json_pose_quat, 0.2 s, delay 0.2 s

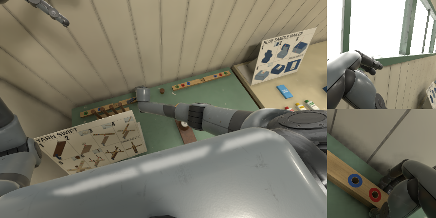R 599 24 17, 1 1 -100, 100 9 1, 34, tips 17 21 124, 26 71 125, 6 71 125, -15 72 121. L 520 112 638, -6 -82 -57, -83 36 -43, 96, tips 17 13 122, 29 -106 123, 6 -107 125, -18 -107 121. Base. Head -14 64. Camera 110 -15 791, 42 -11 -90, -25 -97 0
{"right": {"position": [0.599, 0.024, 0.017], "rotation": [0.001, -0.675, -0.738, -0.006], "gripper": 0.034, "thumb": [0.017, 0.021, 0.124], "index": [0.026, 0.071, 0.125], "middle": [0.006, 0.071, 0.125], "ring": [-0.015, 0.072, 0.121]}, "left": {"position": [0.520, 0.112, 0.638], "rotation": [0.243, 0.402, -0.788, 0.398], "gripper": 0.096, "thumb": [0.017, 0.013, 0.122], "index": [0.029, -0.106, 0.123], "middle": [0.006, -0.107, 0.125], "ring": [-0.018, -0.107, 0.121]}, "base": [0.000, 0.000, 0.000], "head": [-0.250, 1.120]}

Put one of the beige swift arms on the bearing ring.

{"right": {"position": [0.599, 0.023, 0.016], "gripper": 0.015, "thumb": [0.021, 0.058, 0.110], "index": [0.024, 0.049, 0.118], "middle": [0.006, 0.060, 0.120], "ring": [-0.015, 0.063, 0.120]}, "left": {"position": [0.520, 0.111, 0.638]}}
